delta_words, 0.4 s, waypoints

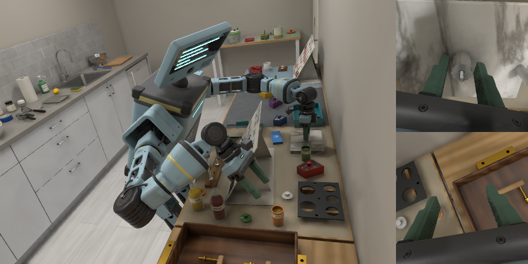R 86 573 711, 54 78 -32, -49 -1 -87, 64. L 408 774 1306, -1 100 0, 47 1 88, 35. Base. Camera 1682, -8 45 89, 98 17 0

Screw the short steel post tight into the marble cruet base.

R right 0 L down 1 ccw 51 close 1 B500500500
